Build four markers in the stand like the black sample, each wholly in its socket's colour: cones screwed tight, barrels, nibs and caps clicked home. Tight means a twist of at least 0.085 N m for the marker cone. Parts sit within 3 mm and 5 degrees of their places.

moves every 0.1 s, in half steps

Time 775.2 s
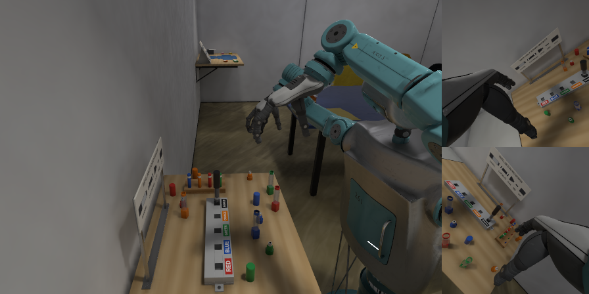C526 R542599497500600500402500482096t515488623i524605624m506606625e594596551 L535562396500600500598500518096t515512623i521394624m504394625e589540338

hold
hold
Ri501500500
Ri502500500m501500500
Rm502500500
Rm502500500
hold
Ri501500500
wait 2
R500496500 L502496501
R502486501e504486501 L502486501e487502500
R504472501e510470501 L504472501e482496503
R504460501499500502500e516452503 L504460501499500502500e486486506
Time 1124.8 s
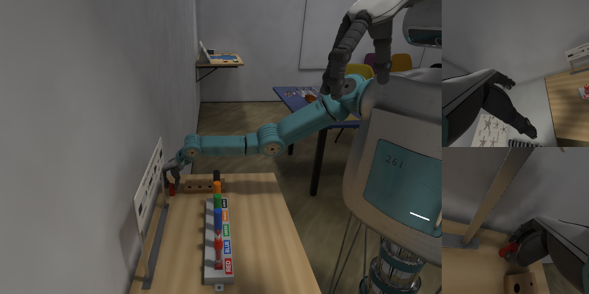C526 R450656486500600500413500550021t515529624i524564625m506564625e544601475 L547521344500600500585500552096t515512623i521394624m504394625e611517317

Ri499500500m500499500
R502498501t500505498i499499499m500499499
R506486500500498500500t501511497i499498499m500498498
R515472500500494500500t501512497i499495499m500496498
R532454491500486500500
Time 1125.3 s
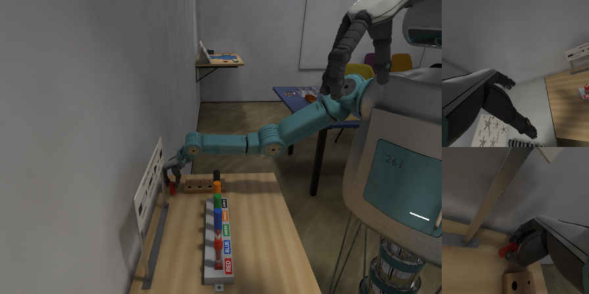C526 R452653486500600500412500548018t516531624i524564625m507564625e546603477 L547522344500600500585500552096t515512623i521394624m504394625e611517317

R548440475500480500500i499494498m500495498
R552434453500478500500
R551436436500476500500t500510497m499494498
R548442425499474497500
R546446420499474497500
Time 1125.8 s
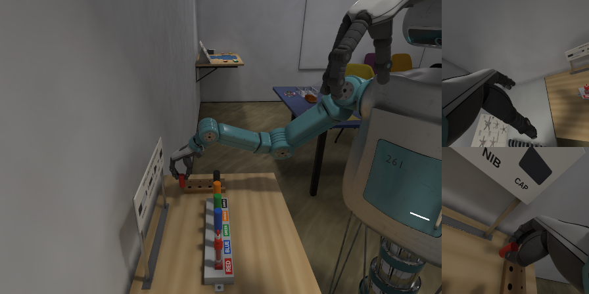C526 R464637473499600500404499529018t516531624i524564625m506563625e556609483 L547522344500600500585500552096t515512623i521394624m504394625e611517317

R543448415499474497500
R542450413501474498500
R541454410500474500500
R539456407498474499500
R537458407499474497500
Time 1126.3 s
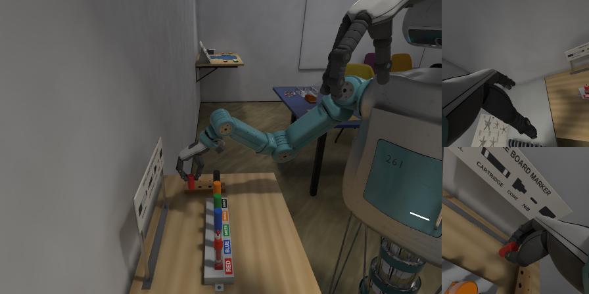C526 R476624450499600500400499506018t516531624i524564625m506563625e556611480 L547522344500600500585500552096t515512623i521394624m504394625e611517317

R535460406501474498500
R535462406498474499500
R535464406498474499500
R534466404498474499500
R532468403500474500500
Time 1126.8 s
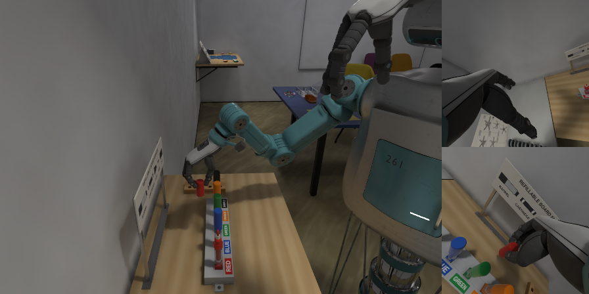C526 R485614425500600500402500482018t516531624i524564625m506563625e551610470 L547521344500600500585500552096t515512623i521394624m504394625e611517317

R533472401500474500500t499510497m500496498
R533476401500474500500
R533482401498474499500
R533490401499474497500
R527504412501478498500
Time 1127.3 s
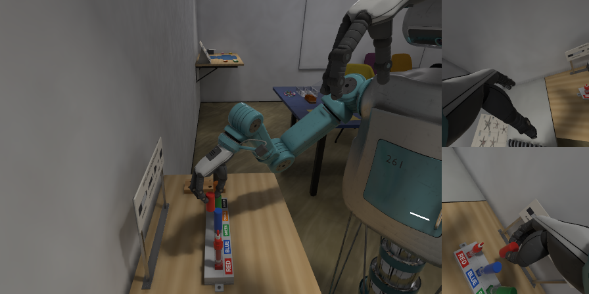C526 R494609399500600500409500460018t515531624i524563625m506564625e547607455 L547521344500600500585500552096t515512623i521394624m504394625e611517317

R522516429500480500500
R514526456497486501500
R506528481498492499500
R501518496
R500506500
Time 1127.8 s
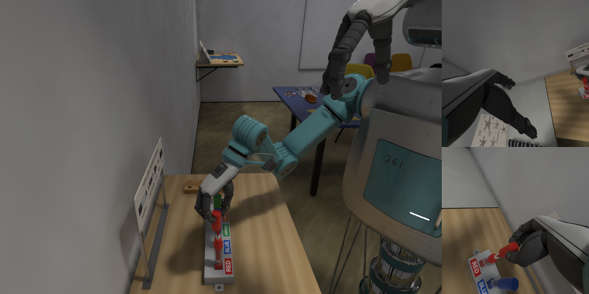C526 R497614388500600500413500450018t515531624i524563625m506564625e548609450 L547521344500600500585500552096t515512623i521394624m504394625e611517317

hold
hold
hold
R501502503497500501500
R503504503
R503506505498500499500
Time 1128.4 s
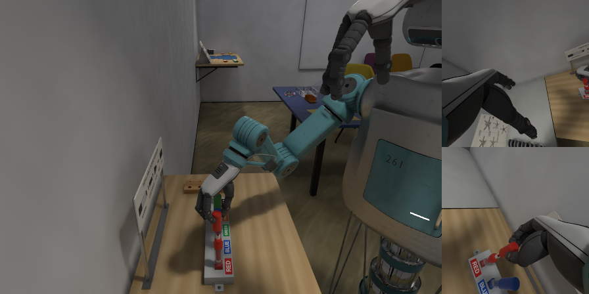C526 R498614389500600499413499450018t515531624i524563625m506564625e549609451 L547522344500600500585500552096t515512623i521394624m504394625e611517317

R503508503496500499500
R501514503
R502522501
R500530500
R501534498
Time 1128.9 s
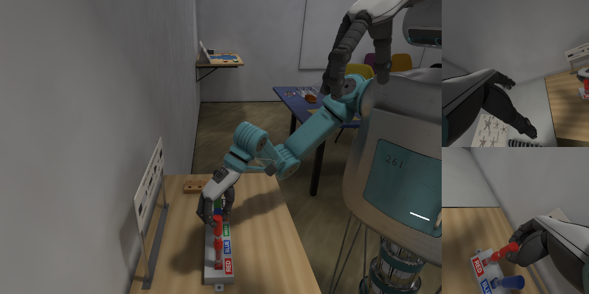C526 R498619389500600497413499450018t515531624i524563625m506564625e551612453 L547521344500600500585500552096t515512623i521394624m504394625e611517317

R503534499502500501500
R503528499501500503500
R503522499
R503514499
hold
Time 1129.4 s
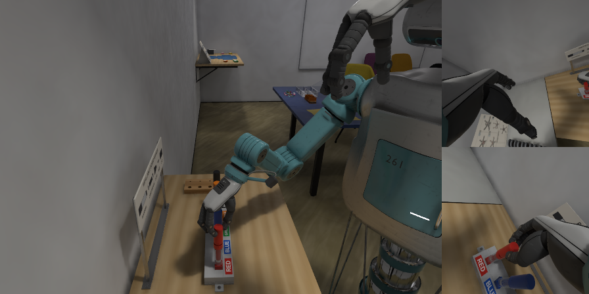C526 R498626389499600498413498450018t515531624i524563625m506564624e554614455 L547521344500600500585500552096t515512623i521394624m504394625e611517317

R500502500
hold
hold
hold
R500502500t500505499i500497500m500497500
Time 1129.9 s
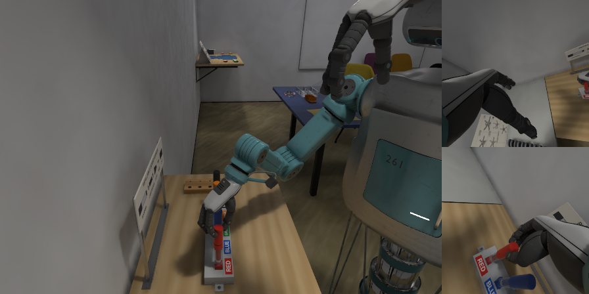C526 R498626389499600498414498450018t515531624i524563625m506564624e554614455 L547522344500600500585500552096t515512623i521394624m504394625e611517317

Rt499500500i500499500m500499500
Rt500499500i500501500m500501500
R500498500t500498500i500502500m500502500
R498488499503500499500t500498500i500503500m500503500
R495478496504500499500t500497500i500503500m500503500
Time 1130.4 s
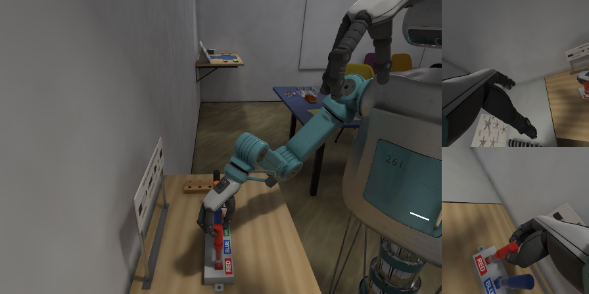C526 R498624389500600499413499450023t514528624i524566625m506566625e554614454 L547522344500600500585500552096t515512623i521394624m504394625e611517317

R491474495t500496500i500504500m500504500
R487478494t501496500
R482486490t501497500
R479494487t501498500i500501500m500501500
R481498488i500501500
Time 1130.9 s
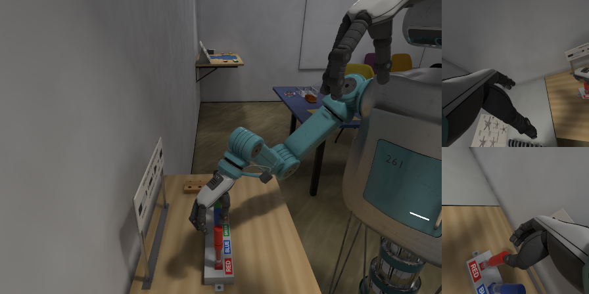C526 R494621386500600500413500450031t515524624i524570625m506570625e550610450 L547522344500600500585500552096t515512623i521394624m504394625e611517317

R486504491m501501500
R493510496
R497518501
R501524503
R503532503t499499501
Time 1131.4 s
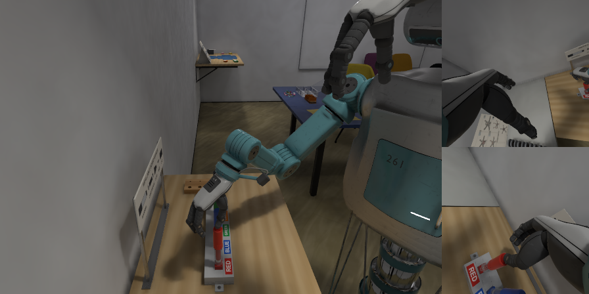C526 R493622385499600499414499450031t516525623i524570625m507571625e550610450 L548521344500600500585500552096t515512623i521394624m504394625e611517317

R501534503t499497501
R501538504t498496501
hold
Rt498495502
R499526502t498494502
R499516502t497493502
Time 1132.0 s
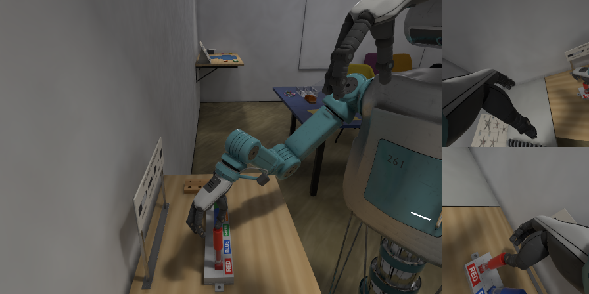C526 R493622386500600499413500450030t516525624i524570625m507571625e550610449 L548521344500600500585500552096t515512623i521394624m504394625e611517317

R498506499t497493502
R500498500
R500494500
R500492500
Rt501503499
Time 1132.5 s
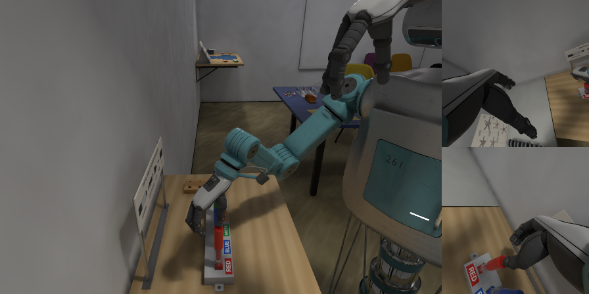C526 R493620385500600500413500450037t513518626i524570625m507571625e549609449 L547521344500600500585500552096t515512623i521394624m504394625e611517317

Rt501504499
hold
hold
Rt501501500
hold
hold
R500502500t500495500i500506500m500506500
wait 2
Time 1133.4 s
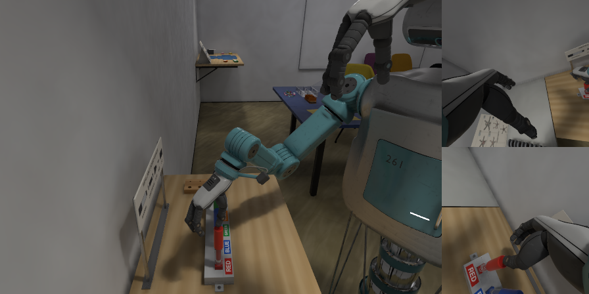C526 R492620385500600500413500450040t515520625i524575625m507575625e549609449 L547521344500600500585500552096t515512623i521394624m504394625e611517317

R502496501
R504482501
R510466501
R529454501
R552446500
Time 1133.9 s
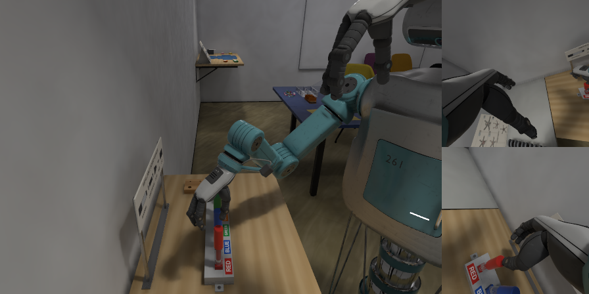C526 R495614386500600500413500450044t515518625i524576625m507577625e548608448 L547521344500600500585500552096t515512623i521394624m504394625e611517317

R569440501
R579440502
R584442501e479478502
R582450500e442440545
R568470504e438430558
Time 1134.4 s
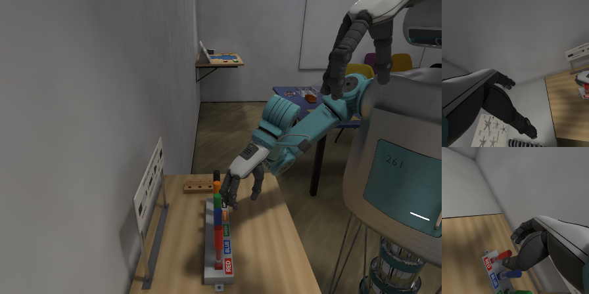C526 R516599385499600499414498450044t515518625i524576625m507577625e543602449 L548521344500600500585500552096t515512623i521394624m504394625e611517317

R551490505e459448544
R529500501e481474521
hold
R500500500
hold
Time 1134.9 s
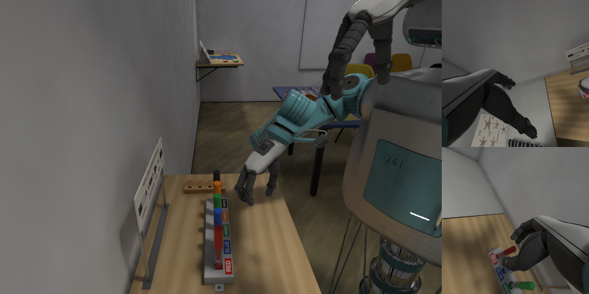C526 R523598386500600500413499450044t515518625i524576625m507577625e537595455 L547522344500600500585500552096t515512623i521394624m504394625e611517317

hold
hold
hold
hold
hold
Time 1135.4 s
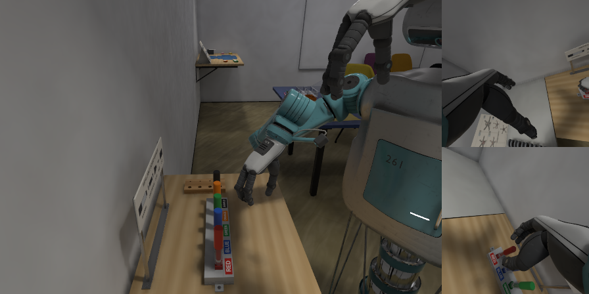C526 R523598386500600500413500450044t515518625i524576625m507577625e537595455 L547521344500600500585500552096t515512623i521394624m504394625e611517317

hold
hold
hold
hold
hold
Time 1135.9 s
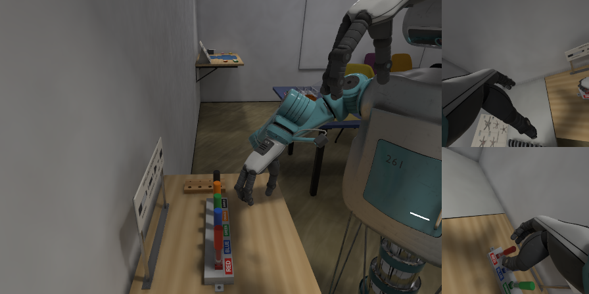C526 R523598386500600500413500450044t515518625i524576625m507577625e537595455 L547521344500600500585500552096t515512623i521394624m504394625e611517317

done
